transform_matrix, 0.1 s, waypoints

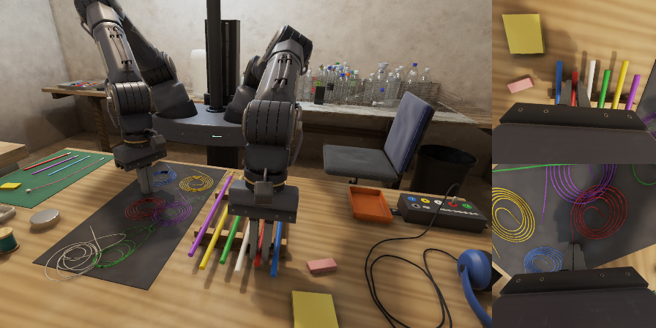R 538 -21 12, 1 1 -100, 90 -44 0, 1. L 712 289 25, 18 0 -98, -2 -100 0, 9. Camera 1067 322 368, -89 -15 -44, -18 98 2
right matrix: 0.438 0.899 0.006 0.538 0.899 -0.438 0.011 -0.021 0.013 0.001 -1.000 0.012; gripper: 0.001
left matrix: 0.984 -0.017 0.178 0.712 -0.017 -1.000 -0.002 0.289 0.178 -0.001 -0.984 0.025; gripper: 0.009

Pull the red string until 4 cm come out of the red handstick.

right matrix: 0.446 0.895 0.002 0.537 0.895 -0.446 0.007 -0.021 0.007 -0.001 -1.000 0.031; gripper: 0.000
left matrix: 0.984 -0.017 0.176 0.710 -0.017 -1.000 0.000 0.290 0.176 -0.003 -0.984 0.051; gripper: 0.007
